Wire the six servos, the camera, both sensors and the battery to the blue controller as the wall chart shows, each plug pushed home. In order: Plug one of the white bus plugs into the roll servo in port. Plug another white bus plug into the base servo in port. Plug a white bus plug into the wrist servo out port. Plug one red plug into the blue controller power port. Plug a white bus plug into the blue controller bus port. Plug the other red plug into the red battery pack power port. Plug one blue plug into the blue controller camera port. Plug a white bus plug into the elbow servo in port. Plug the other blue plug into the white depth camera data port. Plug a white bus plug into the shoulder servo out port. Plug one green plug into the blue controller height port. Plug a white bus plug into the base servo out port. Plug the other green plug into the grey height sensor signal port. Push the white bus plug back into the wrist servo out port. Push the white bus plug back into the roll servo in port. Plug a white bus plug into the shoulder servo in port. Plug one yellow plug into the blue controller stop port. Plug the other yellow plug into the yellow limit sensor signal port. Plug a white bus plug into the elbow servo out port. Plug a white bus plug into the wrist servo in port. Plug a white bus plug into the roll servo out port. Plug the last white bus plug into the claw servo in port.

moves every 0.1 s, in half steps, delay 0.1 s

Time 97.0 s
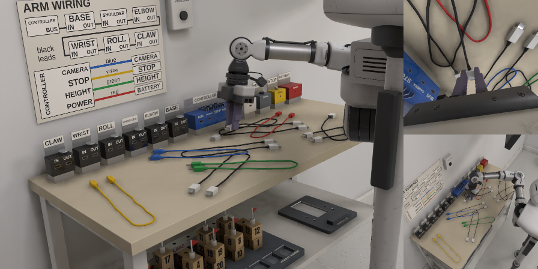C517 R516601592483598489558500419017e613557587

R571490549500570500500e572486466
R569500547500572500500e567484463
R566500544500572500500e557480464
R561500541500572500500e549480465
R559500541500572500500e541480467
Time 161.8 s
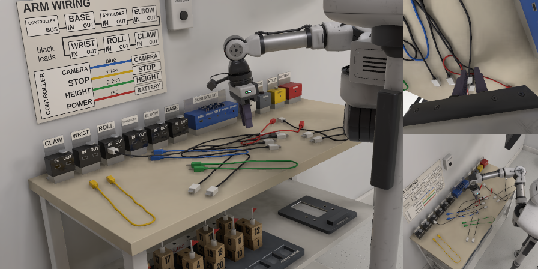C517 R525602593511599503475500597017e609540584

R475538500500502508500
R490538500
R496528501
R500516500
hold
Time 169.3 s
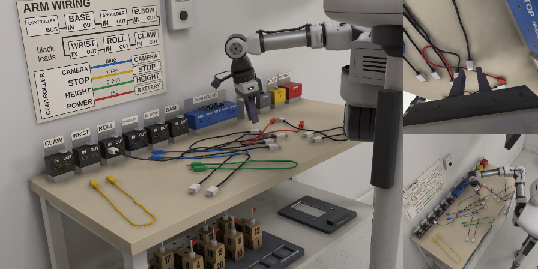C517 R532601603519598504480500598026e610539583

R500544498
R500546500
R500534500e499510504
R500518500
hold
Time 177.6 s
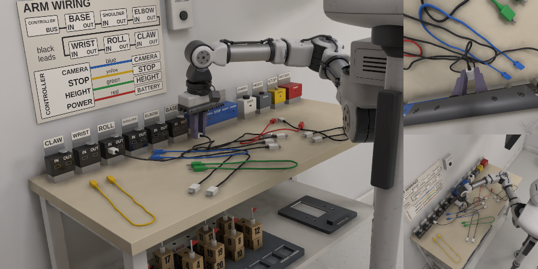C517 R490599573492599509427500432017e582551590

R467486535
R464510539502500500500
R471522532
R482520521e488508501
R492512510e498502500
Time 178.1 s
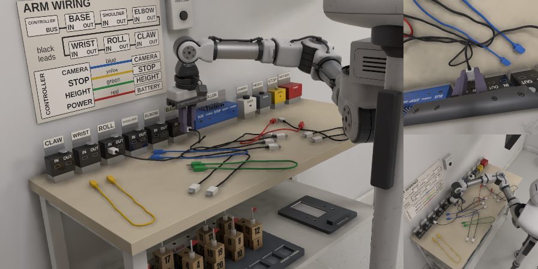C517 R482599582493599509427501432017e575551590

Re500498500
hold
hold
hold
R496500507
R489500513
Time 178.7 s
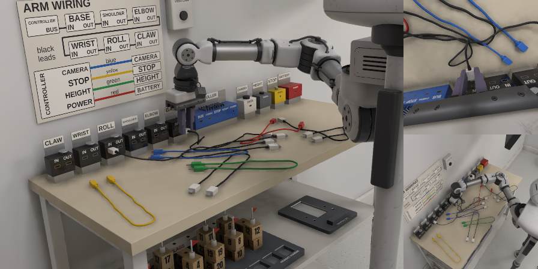C517 R481600582493599509427501432017e575551590

R488500511
R492500508
R494500508
R492500510
R487500515
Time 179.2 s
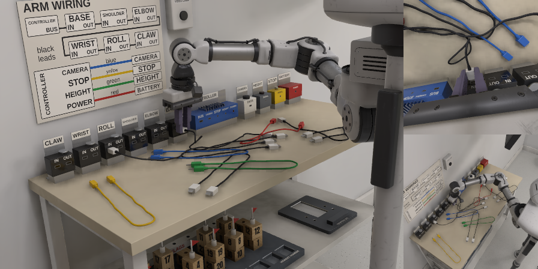C517 R479600585493599509427501432017e573552589

R486500518
R487500515
R487500513
R492500508
R497500503
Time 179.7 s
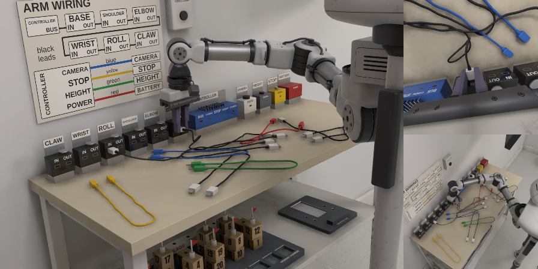C517 R477600587495600507427501432017e570553589

R499500502
hold
hold
R495498505
R492498508
R488498511e495492497
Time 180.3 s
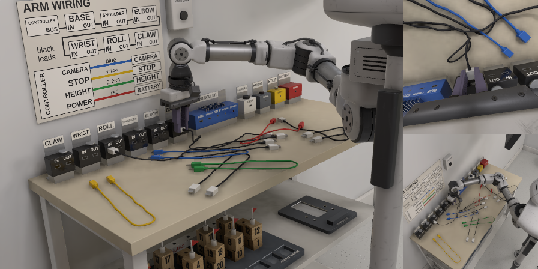C517 R477600587494599508427501432017e571553589

R489500513
R492500510
R495500505
hold
hold
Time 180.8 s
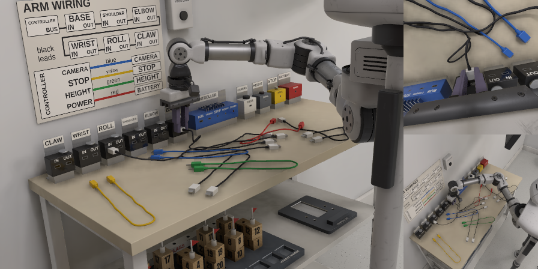C517 R477600587494600508427501432017e571552589

R501500498
R506500492
R513498487
R515498484
R508500490
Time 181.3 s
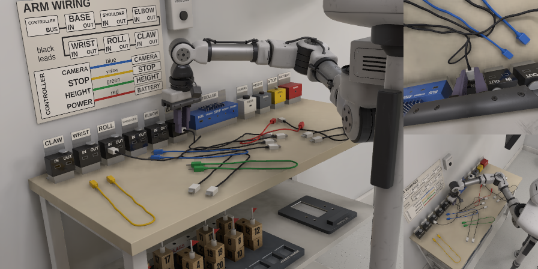C517 R479600585493599509427501432017e573552589

hold
hold
hold
hold
R517494496500506500500
R535488490500514500500
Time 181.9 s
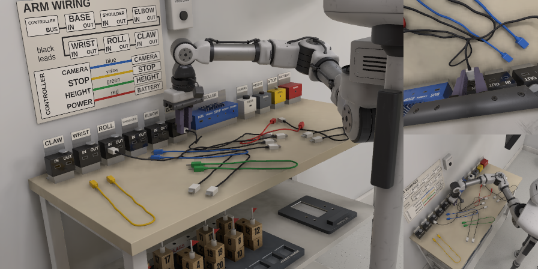C517 R480600584493599509427501432017e573552589

R540490486500532500500e531482499
R540500486500550498500e528480497
R536512489500558498500e520486497
R531520491500560498500e514492499
R521532493500556498500
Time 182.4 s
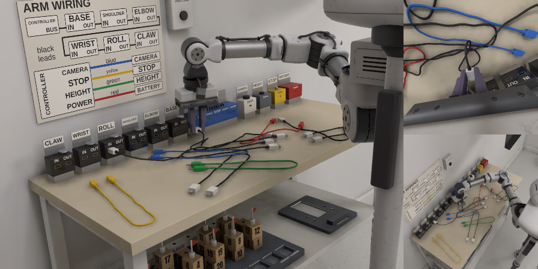C517 R491600581497599511406501466017e581548589

R514540497500548500500
R508540498500528500500
R504532499500510500500
R500516498
hold
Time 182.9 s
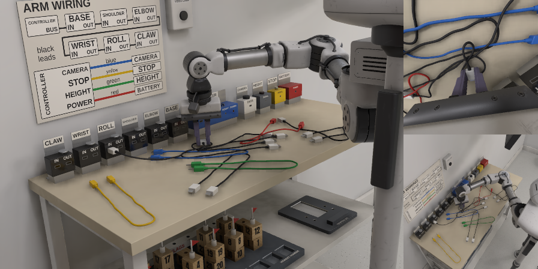C517 R493609580501599511400502495017e582551590

R500502500
hold
hold
R500500500
R500500500500500500510
R500500500500500500508
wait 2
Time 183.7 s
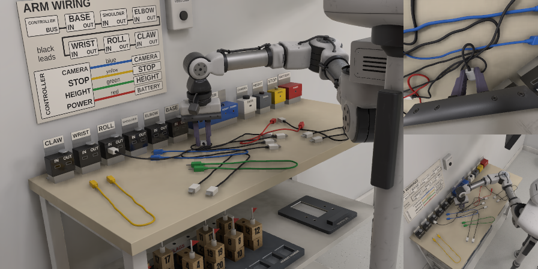C517 R493609580501599511400502494026e582551590

hold
hold
R500498500
R500486500
R500470500500502500500e501480496
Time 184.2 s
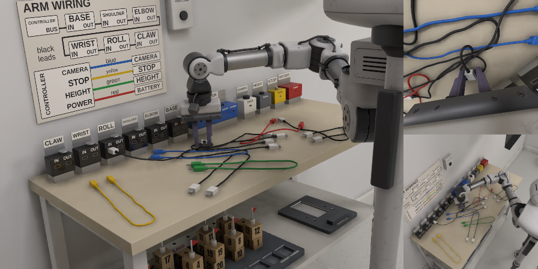C517 R493609580501599511400502494025e582551590

R504458501502516501500e502468491
R511454503506532501500
R527462508506548501500
R542474512508558500500
R553490514508560498500e535468490
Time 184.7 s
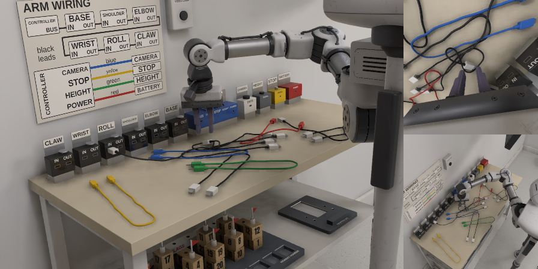C517 R496599581504599514401501517025e584544588

R555502514508556498500e535476492
R544512512506540499500e530492497
R529520508502520500500e520502499
R513514503e508504500
hold
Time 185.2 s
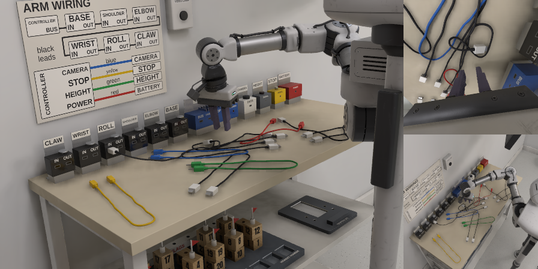C517 R508600584511598516417500556025e592539587

R500500500500500500500
hold
hold
R494490499500474500500
R489482497500448500500
R486486495500438500500
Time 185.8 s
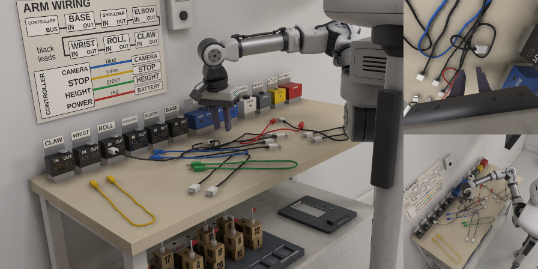C517 R508599584508598518411500545025e593540587

R483494496500436498500e503508503
R481498496500436500500e502508501
R480498495500436500500
R482500494500436500500
R482502494500436500500
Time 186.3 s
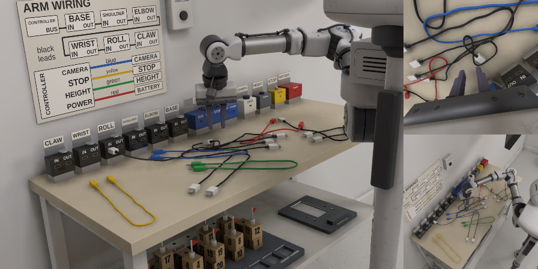C517 R503598583497598519401500485025e594543588

R480504495500436500500e501520506
R478506495500440500500e501518506
R480512495500454500500e495518505
R482516494500470500500
R489512497500486500500
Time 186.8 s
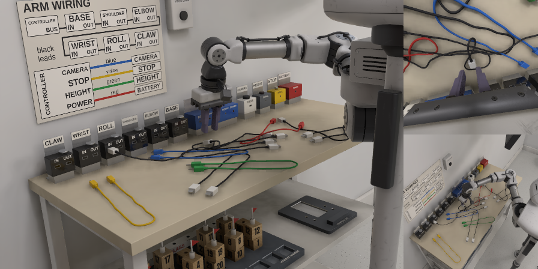C517 R498600581488598516421500438025e594549590

R496504499500496500500
hold
hold
hold
R500516500477502483503
R500532500459502467500
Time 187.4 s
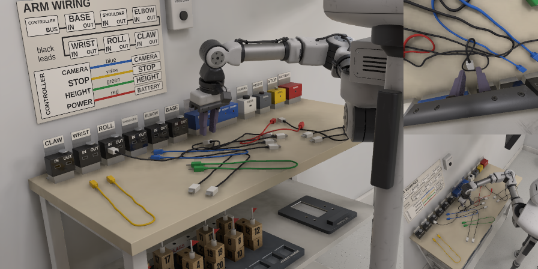C517 R497601581489598513424500435025e593551590

R498540500467500473500
R500536500482500486500
R502520500
hold
R500500500
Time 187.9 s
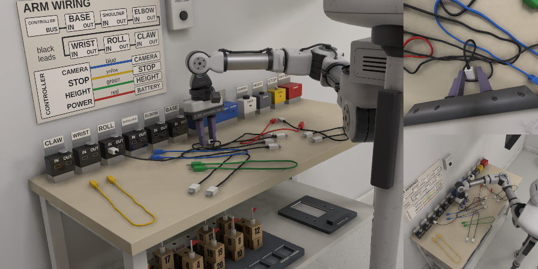C517 R497609581506599492423500436028e583557591

hold
hold
hold
R500500500500500500472
hold
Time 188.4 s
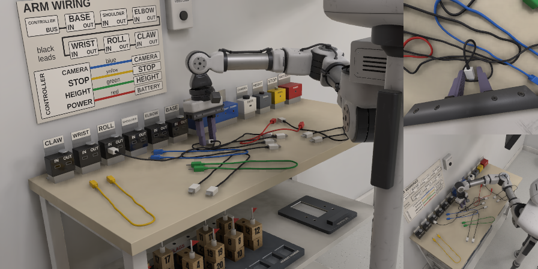C517 R497609581506600492423500436028e583557591

hold
hold
hold
hold
R500494500e500490498
R498472500502500501500e499478496
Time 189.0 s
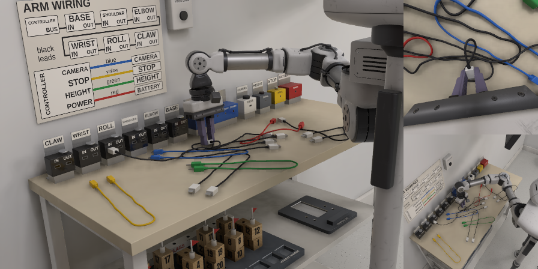C517 R497609581506600492423500436017e583557591

R492450500508498506500e503472495
R472440496523494519500e506462492
R452450495534492529500e502462491
R440486498529494526500
R442520506519496518500
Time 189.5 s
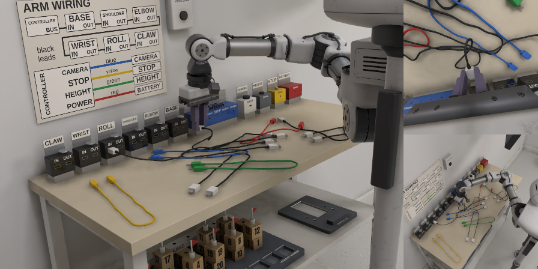C517 R489597580491599510426500433017e584549590

R456524515
R474510519
R488504511
hold
hold
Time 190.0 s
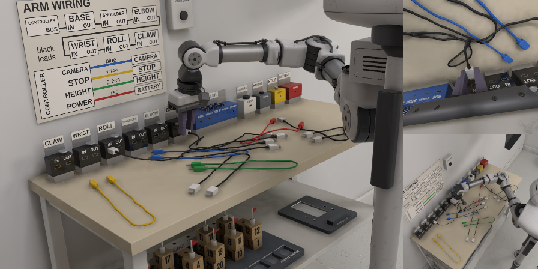C517 R481601583485598515427500432017e578551590

hold
hold
R492498510506500499500
R484496518510498498500
R485498516508500498500
R492500510
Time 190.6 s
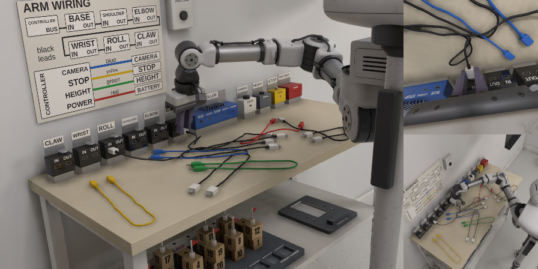C517 R479601585486597519427504431017e577550589

R494500510
R492500510e496498499
R487500513e491496498
R484500518e489500498
R484500518e491498498
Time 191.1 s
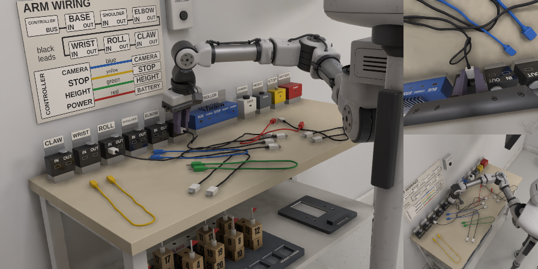C517 R477601588487597520427504432017e574550589

Re496500499
R495500505
R500500502
R502500500
hold
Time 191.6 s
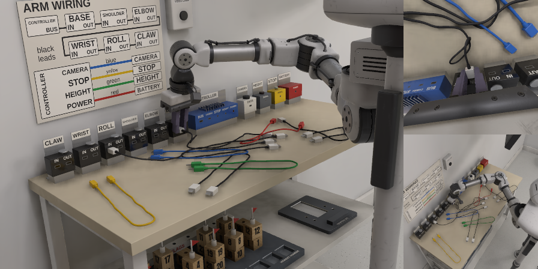C517 R476601588487597520427504432017e573550589

hold
R500500500500500500510
R500500500500500500504
R503486497
R506462492
R518442489500498500500
R531446492500496500500e528472495
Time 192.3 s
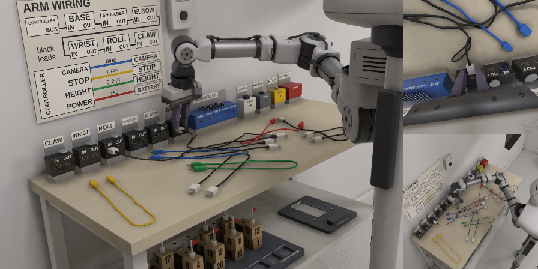C517 R477595587486597520427504432021e574548589

R554462501498492499500e553480499
R576482508495486497500e575496503
R590500513493480496500
R592508515493476496500
R592512515492476494500
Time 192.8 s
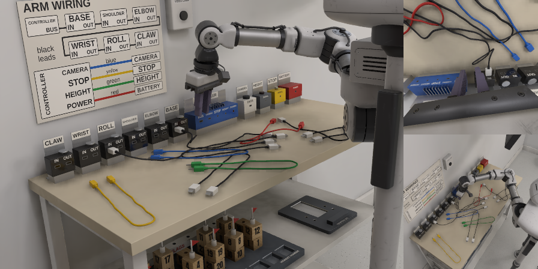C517 R496589589486598515437503423021e590546589

R592514515492476494500e584524492
R592514515492474494500e583520486
R592514515494476493500
R588520514494480493500
R577528512495484495500
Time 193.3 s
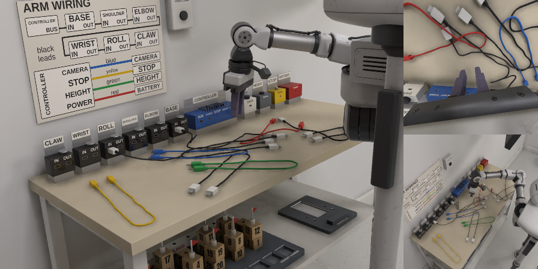C517 R521593593489599506456501410021e614553586

R556532509497488497500
R530532505
R513526501500498498500
hold
hold
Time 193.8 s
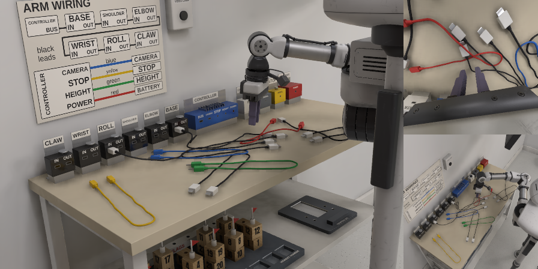C517 R531600595490599504463500407021e625561583

hold
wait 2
R499514502500496500492e500502500
R499528504500492500500e502506500
R501532504500492500500e502514500
R500530502500494500500
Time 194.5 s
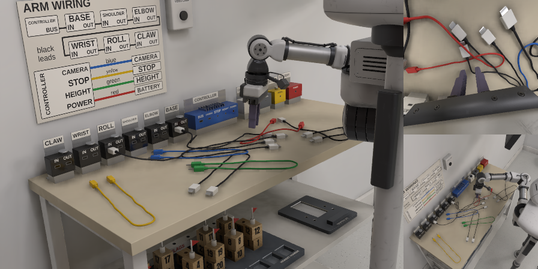C517 R531603596490599503466500406017e625561583

R500528500500496500500
R500524500
R500514500
hold
R500500500
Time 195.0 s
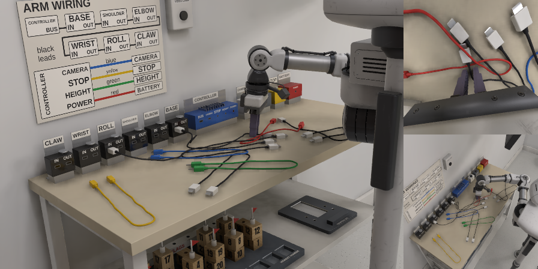C517 R531610596490599503469500405013e626565583

hold
R500500500500500500487
hold
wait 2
R498498500
R491484504
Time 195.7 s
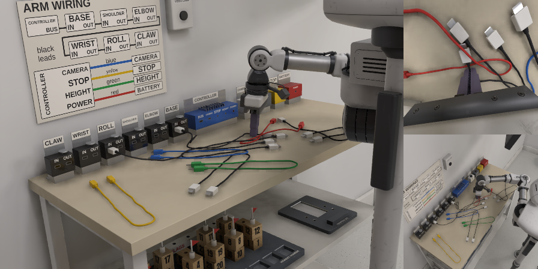C517 R531610596490599503469500405003e626565583

R481472509
R470474513
R459484518
R456492523e459490516
R457498527e458488514
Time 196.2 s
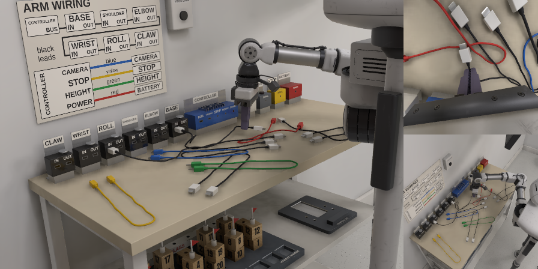C517 R524605599491600503469500405003e619563586

R460506528
R465514525
R477524516
R491528506
R499520502
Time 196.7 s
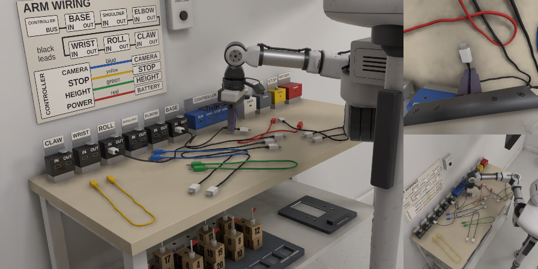C517 R515608605491600503469500405003e609563589

hold
hold
hold
hold
R500500500500500500523
hold
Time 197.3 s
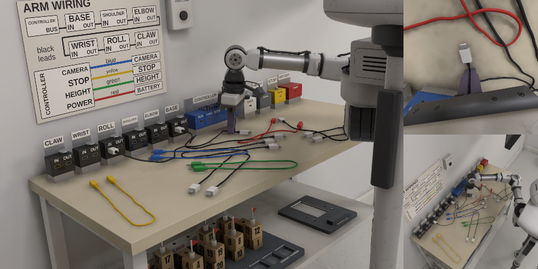C517 R515610605490600503469500405003e609564589

hold
hold
hold
hold
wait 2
R500492500
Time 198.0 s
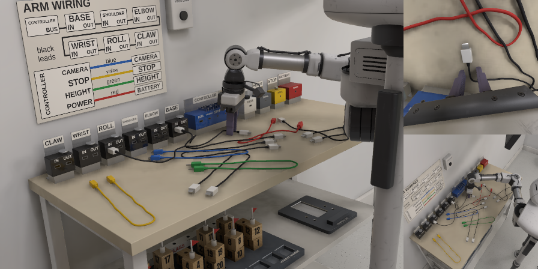C517 R515610605491600503469500405026e609564589

R500478500
R500462500
R500448500e495466497
R500448498500488500500
R503460497500462502500
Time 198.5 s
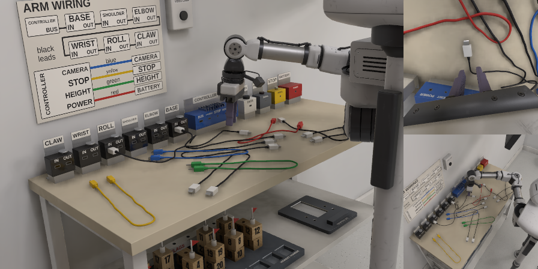C517 R515601605490599503470500405026e608560589

R508476498500440502500
R508486498499432502500e504512501
R507492496499430502500e502512501
R507496496500428502500e500514502
R509498496500428502500e499516502
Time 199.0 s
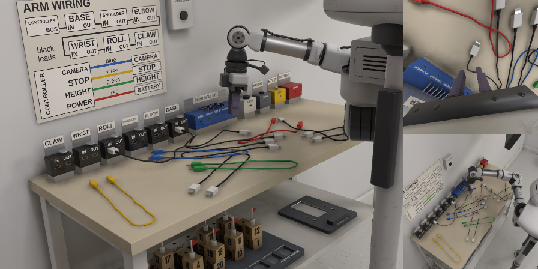C517 R517595604488599497527500404026e609561589

R509498496499428502500e498500500
R507500496498428500500e500484498
R508500498498428500500e496486499
R508500498499428502500e499474496
R507502496499428502500e499474496
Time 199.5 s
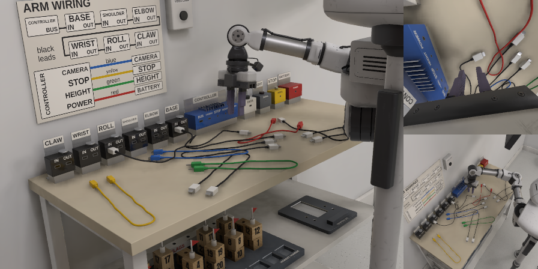C517 R519595603492599488582500443026e609561589

R509500496498428500500e493472498
R507502496498428500500e491478498
R508502498498428500500e489476498
R507502496498428500500e487478499
R508502498498428500500e487470497
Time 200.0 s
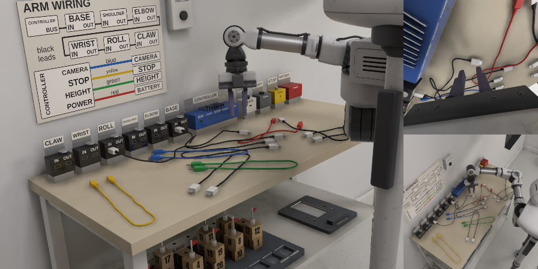C517 R521596603501599484600500508026e607554588

R508504498498428499500e487478497
R508504498498428499500e486492501
R507506496498428499500e487484499
R505508497498428499500e489480497
R505508497498430499500e492496500
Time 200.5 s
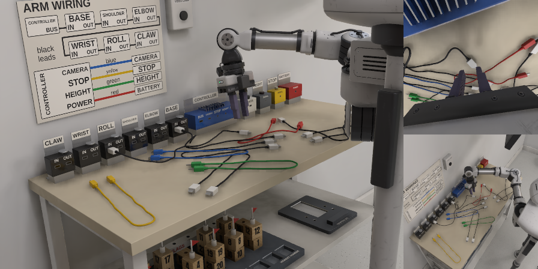C517 R523597602513598487572500570026e604548588

R506512499498436499500e495510503
R504518499500448498500e497514505
R502518500500464500500e499514504
R500510500500484500500e500502500
hold
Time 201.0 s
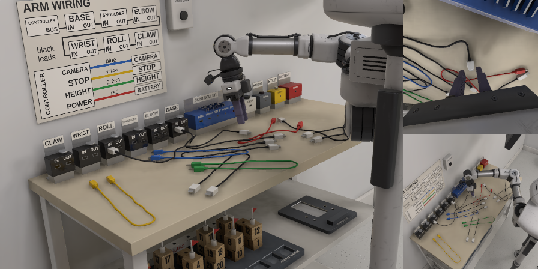C517 R524601602519598493532500595026e602550589

hold
hold
hold
R502522500499512496505
R502542500496522493500
R500544500497516495500
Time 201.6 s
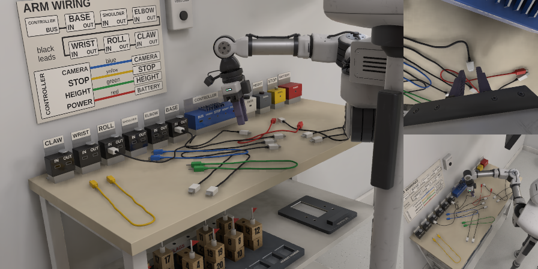C517 R524603601520598493535500594026e602550589

R500534500499508496500
R500520500
R500508500500500500500
hold
hold
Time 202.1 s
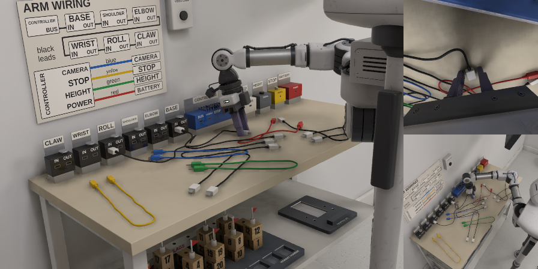C517 R524610601522597490542500591031e600554590

R500500500500500500469
hold
hold
hold
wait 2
R500488500500502500500
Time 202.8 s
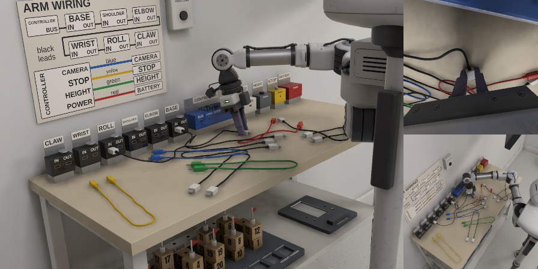C517 R524610601522597490542500591017e600554590

R500462500500504500500e501478496
R500434498500516500500e500462492
R498414492500532500500e499452488
R490420474500546500500e499456488
R479440447500554500500e497462488
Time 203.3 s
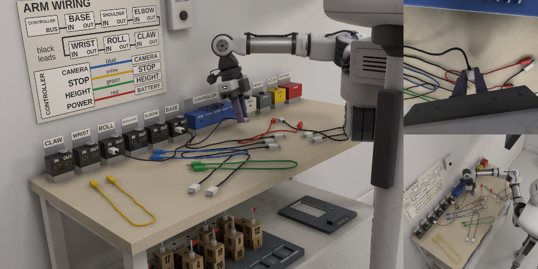C517 R524597601520597487554500584017e600547588

R470464425500558500500e498468490
R465486416500564500500e500472490
R463498414498568500500e504478491
R465502416498570500500e503494497
R466500420498570500500e505508503
